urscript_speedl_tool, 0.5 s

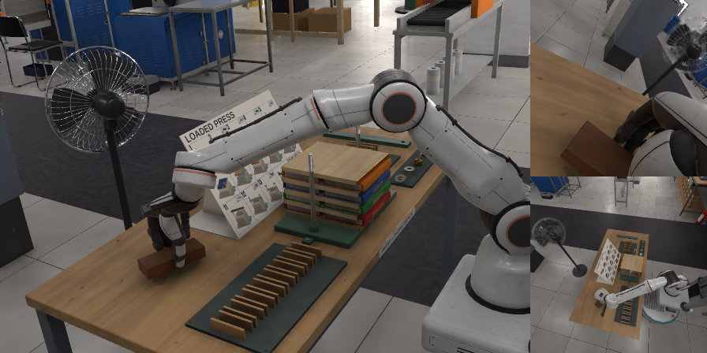R -275 719 1172, -1 100 2, -60 -2 80, 49, tips 23 31 177, 30 101 178, 6 101 178, -18 100 173, -39 98 155. Base. Camera 762, -3 41 91, 100 8 0

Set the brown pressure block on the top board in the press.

speedl(in_tool([-0.179, -0.020, -0.137, 0.04, -0.05, -0.28]), a=5)
rq_move(192)
set_thumb([-0.001, -0.002, 0.001])
set_index([0.000, 0.000, 0.000])
set_middle([-0.001, 0.000, 0.002])
set_ring([0.000, 0.000, 0.000])
set_little([0.000, 0.000, 0.000])
set_base([0.000, 0.000, 0.000])
